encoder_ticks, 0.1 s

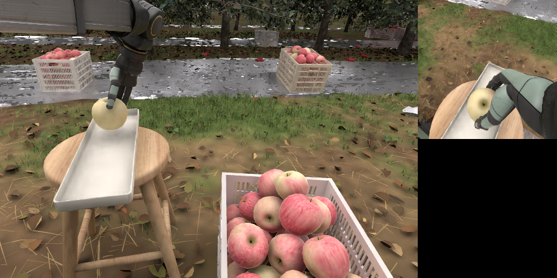R joints 28 84 139 118 23 -88 -27, 621 -205 537, -50 35 -79, 86 17 -47, 75, tips 15 3 125, 21 92 126, 4 94 125, -13 87 122. Torso joints 307. Camera -25 -320 777, 86 -20 -48, -21 -98 3
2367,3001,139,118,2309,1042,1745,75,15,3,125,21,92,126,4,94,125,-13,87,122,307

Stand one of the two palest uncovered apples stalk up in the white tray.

2363,2986,139,118,2305,1064,1740,60,16,24,124,21,79,125,4,87,125,-12,85,122,307
